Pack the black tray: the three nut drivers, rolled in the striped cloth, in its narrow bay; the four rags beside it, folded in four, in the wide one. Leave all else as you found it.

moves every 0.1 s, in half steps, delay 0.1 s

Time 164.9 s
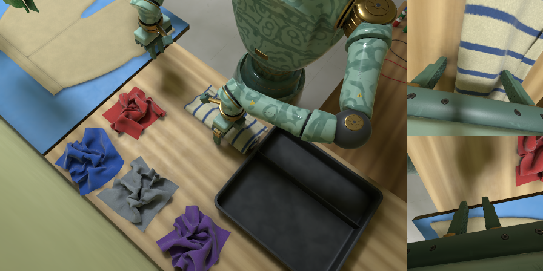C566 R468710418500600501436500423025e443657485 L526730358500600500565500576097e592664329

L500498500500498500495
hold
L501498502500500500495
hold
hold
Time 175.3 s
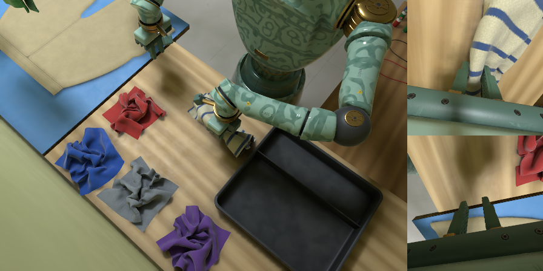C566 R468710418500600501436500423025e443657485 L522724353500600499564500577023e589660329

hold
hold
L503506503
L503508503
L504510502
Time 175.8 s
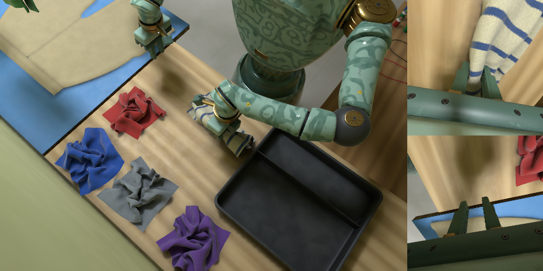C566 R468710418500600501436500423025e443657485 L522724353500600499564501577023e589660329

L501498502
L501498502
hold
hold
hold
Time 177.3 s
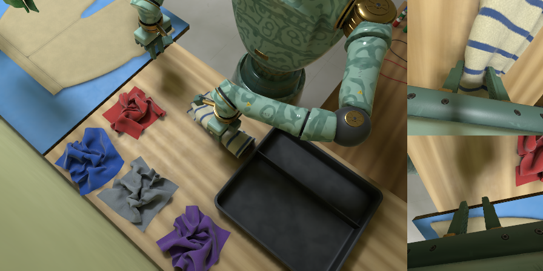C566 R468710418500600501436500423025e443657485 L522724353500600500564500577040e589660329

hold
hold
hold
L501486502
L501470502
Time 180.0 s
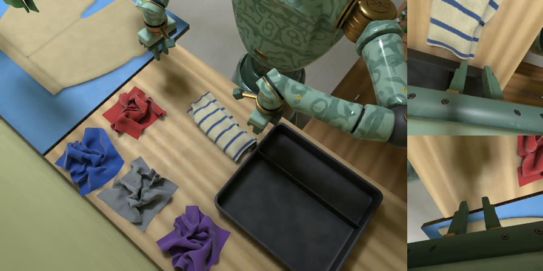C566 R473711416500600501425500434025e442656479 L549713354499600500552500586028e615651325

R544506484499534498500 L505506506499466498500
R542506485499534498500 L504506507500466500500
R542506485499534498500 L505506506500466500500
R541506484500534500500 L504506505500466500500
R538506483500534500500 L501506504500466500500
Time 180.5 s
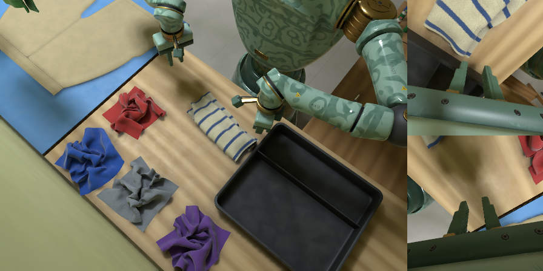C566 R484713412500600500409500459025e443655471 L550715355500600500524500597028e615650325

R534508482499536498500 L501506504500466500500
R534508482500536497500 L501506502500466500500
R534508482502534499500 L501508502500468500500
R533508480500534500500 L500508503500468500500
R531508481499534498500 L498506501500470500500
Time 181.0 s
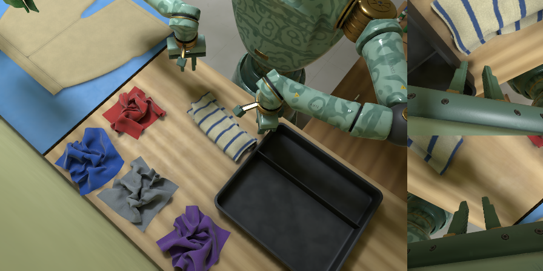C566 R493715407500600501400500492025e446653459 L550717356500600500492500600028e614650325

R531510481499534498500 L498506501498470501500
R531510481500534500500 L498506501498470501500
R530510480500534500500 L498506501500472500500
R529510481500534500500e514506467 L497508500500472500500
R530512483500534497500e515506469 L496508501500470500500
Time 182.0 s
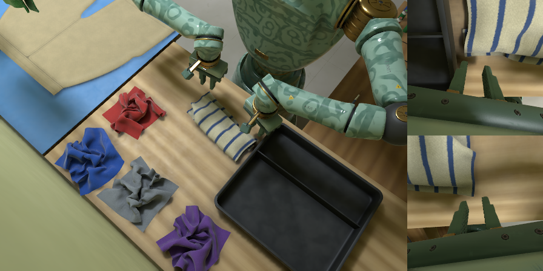C566 R510722395500600501419500558025e456652438 L548722356501600500436500577028e611649325

R520510486500528500500 L493506498498476501500
R515508490499522498500 L496504498498482501500
R510504494499514498500 L499502498500488500500
R506502498500506500500 L500500500500494500500
R502500499500502500500
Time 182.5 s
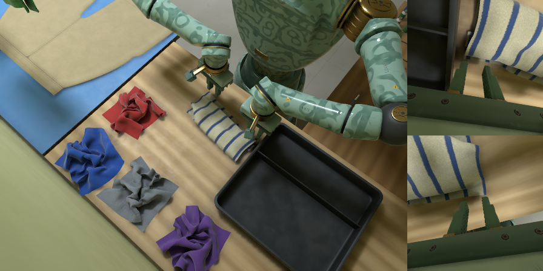C566 R514725392500600500433500574025e459652434 L546723355500600500423500564028e610649326

hold
hold
R500506500 L500506500
R500514500500502500500 L499516498
R497522500500504500500 L500524497
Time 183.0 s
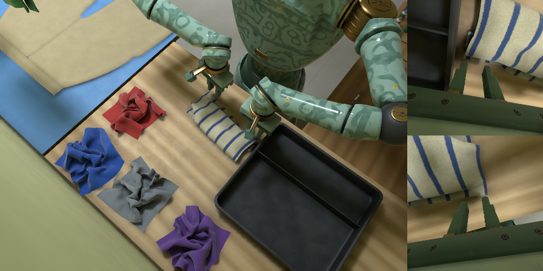C566 R514726391500600500433500574025e459653434 L546724355500600500423500564028e610649326

R495526497500504500500 L500526497
R496520498498504501500 L502520499
R498512501 L500512500
R500506500 L500504500
R500502500 L500500500500502500497
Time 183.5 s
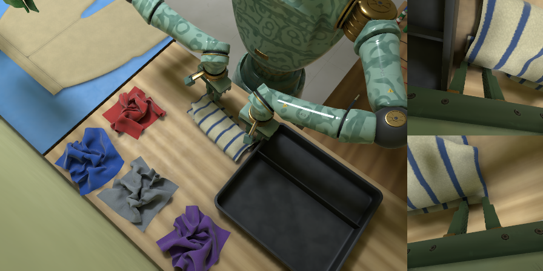C566 R513731391500600500436500577025e459656434 L546730354500600500423500564028e609653325

hold
hold
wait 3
R500502500 L501502502
R501504502 L501504502
R501504502 L500504500
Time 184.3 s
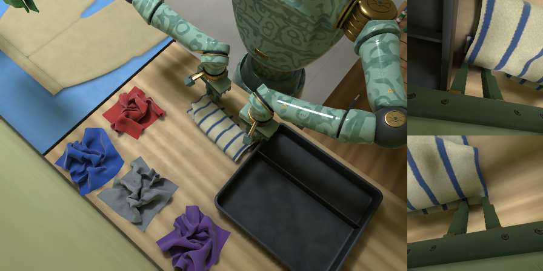C566 R513732391499600500436500576025e459657434 L546730354500600500424500565025e609654325

R501504502 L500504500
R501506502 L500504500
L500506500
hold
R500506500500500497496 L501504502499500498497
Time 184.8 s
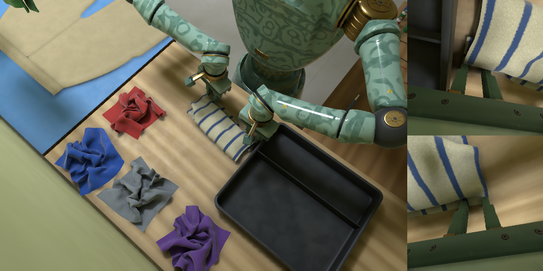C566 R513732391499600500435500576025e459657433 L546731354500600500424500565025e609654325

R502506499 L500504503
R503504497500502500493 L497504503500500500494
L497504503
R503504497500500497496 L498504501500498500496
R503504497 L497504503
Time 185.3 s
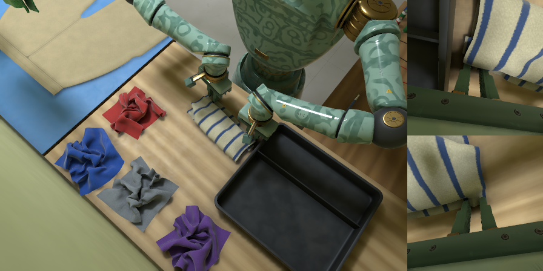C566 R513732390500600500436500577014e459657433 L546731354500600500424500564013e608654325

R503504497500500500496 L498504504500500497497
R505506496 L498504504
R505504496499500498497 L498504504500500500497
R503504497 L497504503
R503504497500500500495 L497504503500500500495
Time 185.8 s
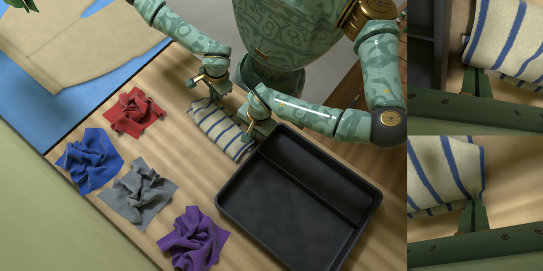C566 R514732390500600500436500577003e460657432 L545731355500600499424500564003e607654326

R505504496
L500504503
R502506499 L500504503502500499500
hold
R500504500
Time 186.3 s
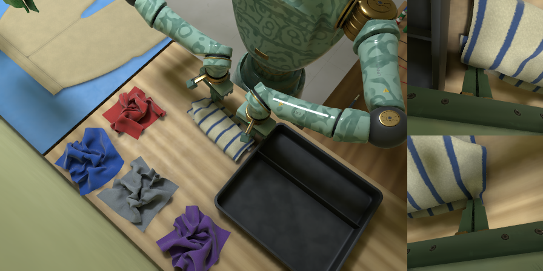C566 R515732389499600500436500577002e461657431 L544731356500600500424500564002e606654326

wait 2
R498492501499494498500 L500492503
R494478502499488498500 L500478503
R491462502500480500500 L497462503
R492452499500476500500 L497452503
R489452493500484500500 L497450500
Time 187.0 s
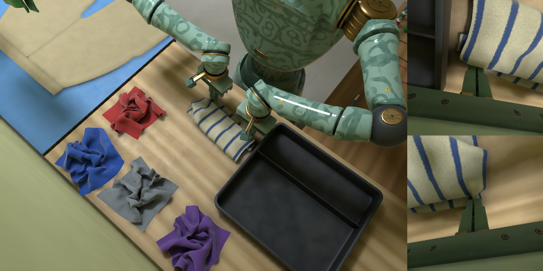C566 R513728389500600499429501571002e459654433 L544726356500600500424500565002e606651326

R486452486500492500500 L494452492
R483456483 L488454486
R482460479 L483458480
R478464474 L479464476
R476466471 L477466472
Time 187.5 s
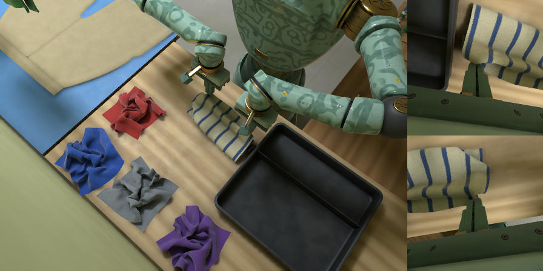C566 R509715385501600499424501565002e458646435 L541713353500600500424500565002e607643326

R473468468 L474470472
R473472468 L473472471
R473478465 L473476468
R472480464 L473480468
R469484463 L473484465
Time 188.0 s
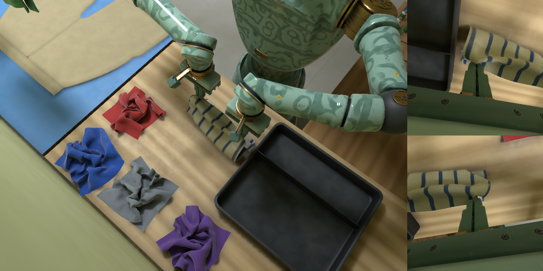C566 R501706375501600500424501565002e460642433 L533705344501600500424500565002e602639328

R468488462500498500500 L470488465
R469496463e508516485 L470496465500500500500
R469504463502500499500 L469504463502500499500
R471510462 L469510463503500497500
R471512462502500499500 L470512465
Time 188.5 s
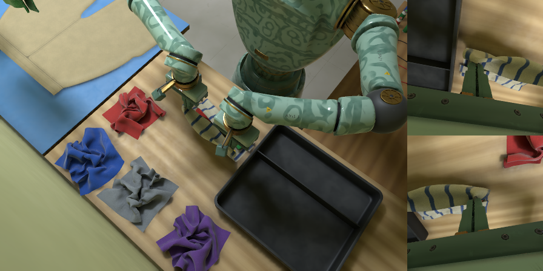C566 R493705366502600501423501564002e462645430 L526703335501600501424500565002e597640328

R470514465503500497500 L470514465502500499500
R472518464503500497500 L470518465503500497500
R472522464502500499500 L472520466503500497500
R473526468502500499500 L473522468502500499500
R474530469503500497500 L474528469502500499500
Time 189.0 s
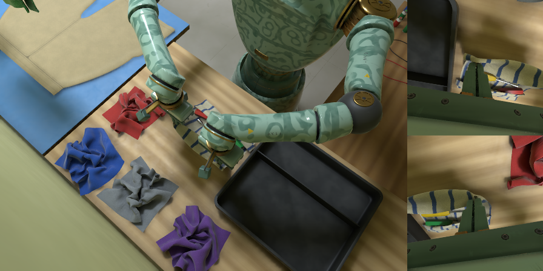C566 R484710355504600504423500564002e468650423 L517708325504600505424500565002e587645330

R478534471503500497500 L477532472502500499500
R481534474502500499500 L481534477502500499500
R485532479502500499500 L483530480502500499500
R488526486 L488522486502500499500
R494516492500500500500 L494516492
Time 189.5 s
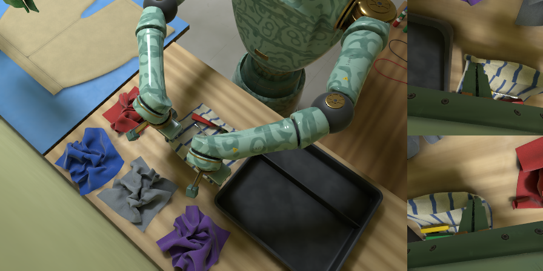C566 R478719347507599508423500564002e480659415 L511718317507599508424500565002e575654335

R497508497 L497508497
hold
hold
hold
hold
hold
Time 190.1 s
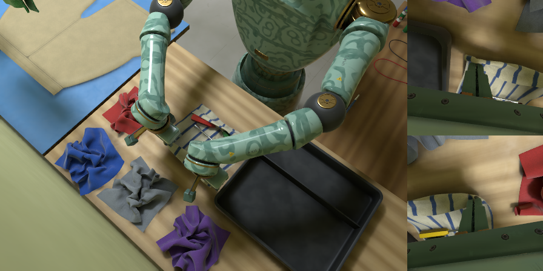C566 R477721347507599508423500564002e481660414 L510719316507599508424500565002e574655336

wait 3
R496502495495500504500 L496502495497500503500
R492508491491500508500 L492508491491500508500
R488514489486500512500 L491514489486500512500
R486518486483500514500 L491518486483498514500
R484520484482502513500 L490522485482498515500
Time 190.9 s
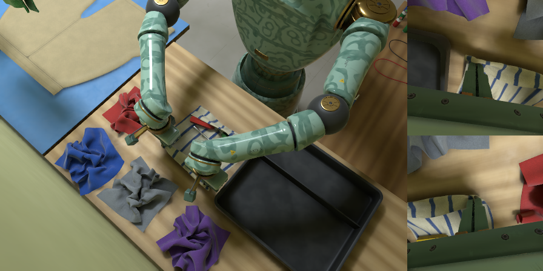C566 R475723344500600500423500564002e478660416 L508722314500600501424500564002e576656335

R487522485482502513500 L491524486483500514500
R491522489485500513500 L492524491485500513500
R494520492486500512500 L495522494486500512500
R498514494489500509500 L496516495491500508500
R497508497494500505500 L499508498494500505500
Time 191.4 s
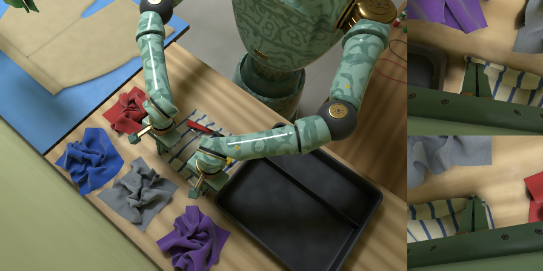C566 R472730341488598485424500565002e473663420 L506729310488598486423500564002e582659332

R499504498 L500504500
hold
hold
hold
R488496507498500501526 L507496489498502501526
R478492511497498503528 L512490480497504503528
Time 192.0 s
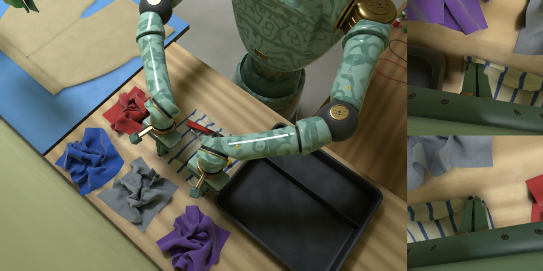C566 R472731341487598484424500565002e473663420 L506729310487598484423500564002e583659332

R481472508500492503500 L510472484497508500500
R490454506501484502500 L506454492500516497500
R502450514506476500500e488468507 L511450501502522493500
R510456521512472498500 L518456509505526491500
R515462527513472497500 L521462516507528489500
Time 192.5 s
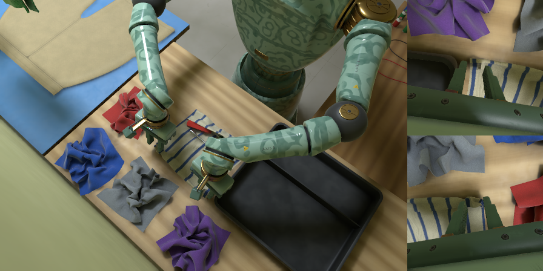C566 R468723343488598484417499555030e468658423 L509721307487598485431502573030e586655330

R517468530510472497500 L524468519505530488500
R516472531510470497500 L525470518504530489500
R514472532509470498500 L525472518504530492500
R514474532507470499500 L528476518505530493500
R514478532506468498500 L528478518503530495500e523484493
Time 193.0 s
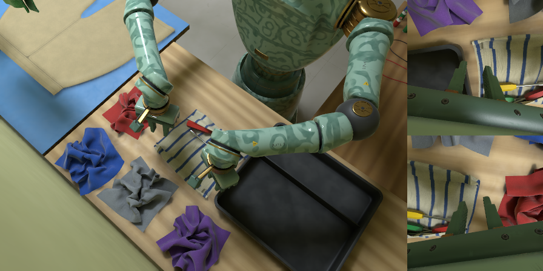C566 R473713352494599492404496527030e464653428 L516712312493600493458504590030e591650329

R511478535504468499500 L530478520503530495500
R511478538504470499500 L531480521503530495500
R512480539504470499500 L532480523502532496500
R514482541504468499500 L535482523503532495500
R513484544504468499500 L536484524505530496500
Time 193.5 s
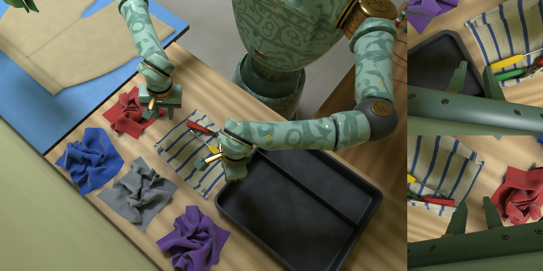C566 R476708361497600495400497500030e459651433 L523707317496600496484504599030e598648327

R513486547506470498500 L538486526505530496500
R513490544506472498500 L538490526503528495500
R511492541504474499500 L535492523502526496500
R509496532503480500500 L528496518502520496500
R507498520503486500500 L519498513500512497500
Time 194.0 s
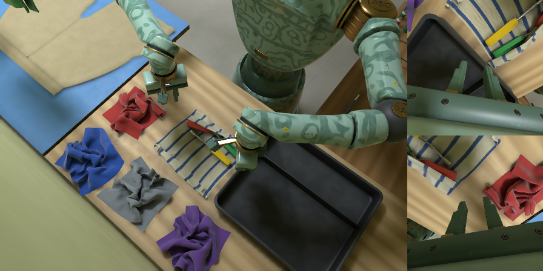C566 R479705373500600498404499472030e454650441 L533704323499600499512501599030e607647326

R503498510 L509498505502506499500
hold
hold
L500500503
R501500502 L500500503500498500500
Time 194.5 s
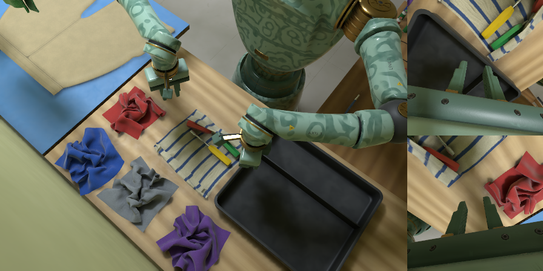C566 R480705375500600500406500466030e453649442 L536703325500600500518500598030e608646326

R506502500500508500500 L502500506500492500500
R512504498500516500500 L503502510500486500500
R517508496500522500500 L504504515500478500500
R522512495502528499497 L504508517500472500497
R523512493502530499500 L504510517498468501500
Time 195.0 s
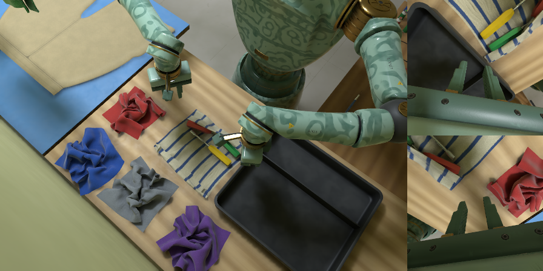C566 R482706375500600500403500476030e454649441 L536704327500600500507500600030e609646326

R523512493500530500500 L504510517498468501500
R520514493499532498500 L504512517500470500500
R519514495499532498497 L503512519500470500500
R519516495500530500500 L503514516500470500500
R519514495502530499500 L503514516500468500497
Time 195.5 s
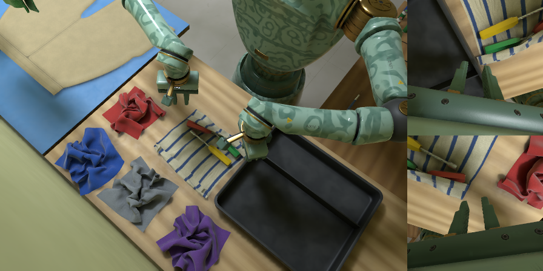C566 R489711372500600500400500509024e457648436 L537708332500600499474501597027e609645326

R519514495502530499500 L502516514500468500500
R518516493500530500500 L500516516500470500500
R515518493500530500500 L500518516500470500500
R516518494500530500500 L499518514500470500500
R515518496500530500500 L499520511500470500500
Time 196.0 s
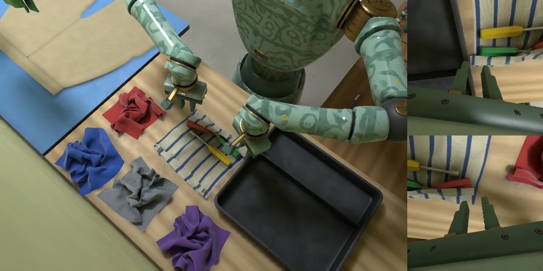C566 R493715370500600500406500535024e459648433 L537713336500600500449500586024e608645326

R515518496500530500500 L499524511500470500500
R513518494500530500500 L497524513498472501500
R510518497500526500500 L498520510498474501500
R509514498500518500500 L499516508500480500500
R506508498500512500500 L500510506500488500500
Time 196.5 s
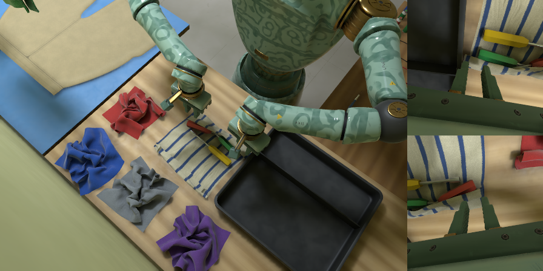C566 R496721369500600500421500561024e462649430 L537720339500600499426501567024e605647326

L500504503
R500500500499502498500
hold
R500500503500500500500
R501500502 L500500500
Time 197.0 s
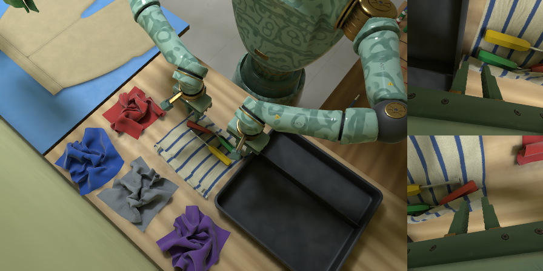C566 R497722368501600500424501565024e462650429 L536721339500600499424501565024e605647326

R501504502 L501506502
R501512502 L503512503
R500520500 L504520502501498502500
R500526500 L504524502
R503526500 L503524503500500500500
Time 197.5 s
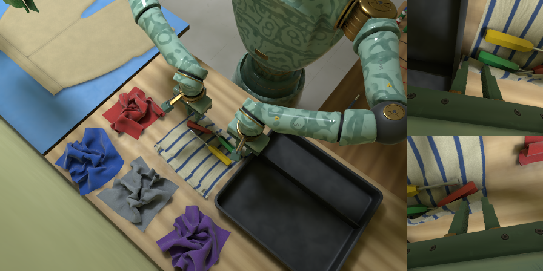C566 R497725369500600500424500564024e462652429 L537724339500600500423500564024e605649326

R503522500 L503522503
R501522502501500502500 L501518502
R500512500 L501512502
hold
R501500502500500500497
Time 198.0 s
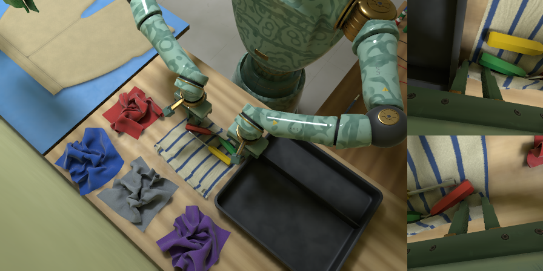C566 R497731368500600500423500564024e463655428 L537729340500600500423500564024e605652326

R501498502500500500509
hold
hold
hold
R500500500 L501500502
R500502500 L501502502
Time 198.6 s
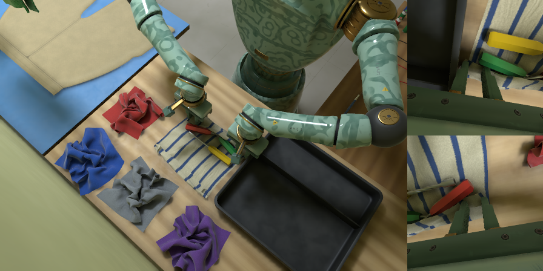C566 R497731368500600500423500564023e463655428 L537729340500600500423500564024e605652326

R501504502 L501504502
R501504502
R500504500 L500502500
R500502500 L500502500
R501502502 L501502502
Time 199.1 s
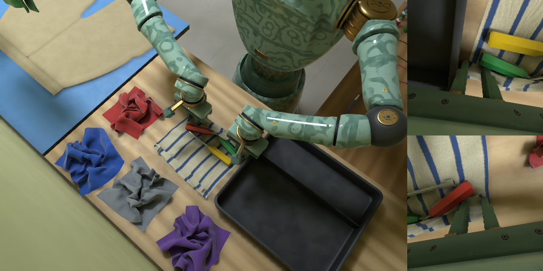C566 R497732368500600500423500564023e463656428 L537730340500600500423500564024e605653326

R500504500 L501504502
R500504500500500500496 L500504500500500500496
R503504500 L498502501
R504502499500500500495 L498502504500500500490
R503504497 L498504504
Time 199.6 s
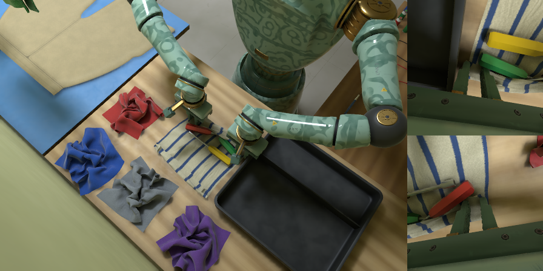C566 R497732368500600500423499564014e463656428 L537731340500600500423500564014e605653326

R503504497500500500496 L497502503500500500496
R504502499 L497502503
R504502499500500497497 L497504503500500500497
R505504496 L497502505
R503502497500500500495
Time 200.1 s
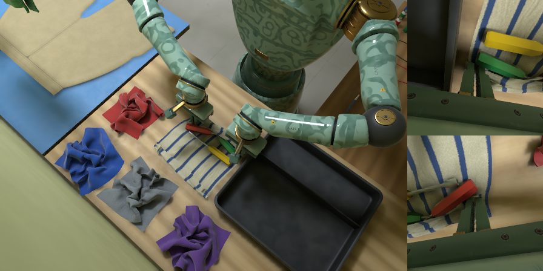C566 R498732368500600500423500564005e464656427 L536730341500600500423500564006e604653326

R504502499 L498504504
R504504499 L498502504
hold
L498504501
R500502500
hold
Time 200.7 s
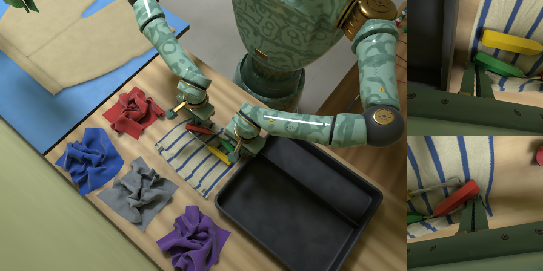C566 R499732367500600500423500564002e465656427 L536730341500600500423500564006e603653326

hold
R501498502 L501498502
R503492503 L504492505
R505484506 L506484508
R509480511 L508480509500500500495
R510482515 L506480510
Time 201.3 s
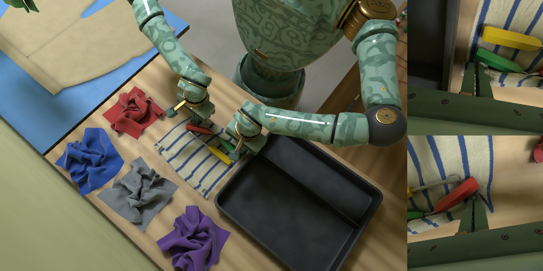C566 R499730368500600500423500564002e464655427 L537728342500600500423500564003e604652326

R510484515 L507484512
R509488511 L506490508
hold
L501498502
hold
R501498502 L501498502500500500510
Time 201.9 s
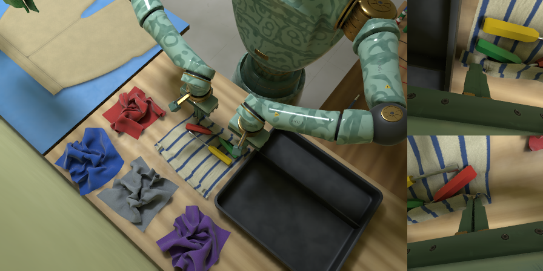C566 R501727370500600500423500564002e463652428 L538725344500600500423500564000e605650326

R504494505 L500496500500500500506
R506490510 L502492499
R511486517 L503484500500500500504
R514482520 L504480502500500500514
R515484524 L506478500
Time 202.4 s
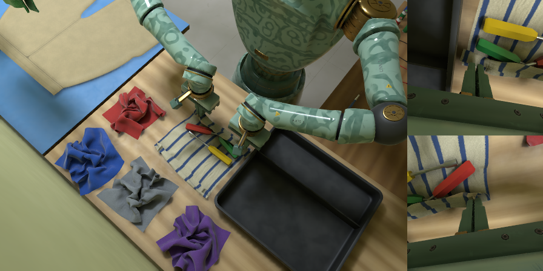C566 R503725372500600500424500564002e463650429 L538724344500600500423500564009e605649326

R516486526 L507480502500500500505
R518490527 L508482504500502500500
R519496529 L508482504500506500500
R519502529 L508484504500510500500
R518506527 L511486507500512500505
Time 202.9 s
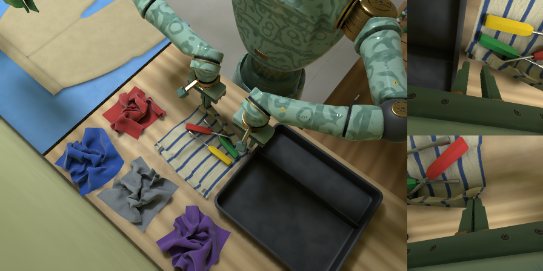C566 R508722379500600500424500564002e462647431 L540718344500600500425500566021e608645326

R516512526 L512488508500512500500
R515514524 L512488508500512500500
R514516522 L512490511500512500500
R512516521 L511494509500510500500
R509514516 L509496508500508500500
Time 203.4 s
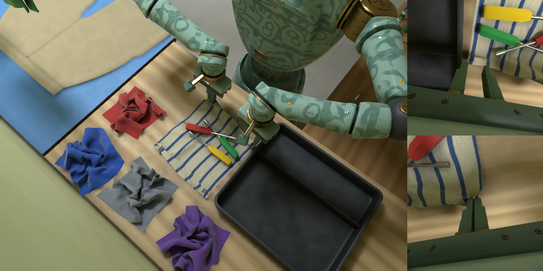C566 R512725386500600500423500564002e461648431 L543715346499600500433500574026e611644326

R506510510 L507498505499504498503
hold
hold
R500500500
hold
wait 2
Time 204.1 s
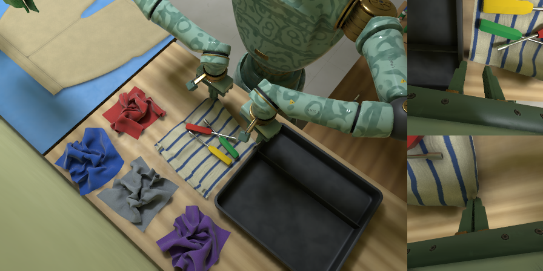C566 R513728388500600500423500564002e461649431 L544715347500600499435500576029e612644326

R501500502498500501500 L498506501501502502500
L498516501
R501502502 L497526500
R501504502 L496532498
R501506502 L497534500
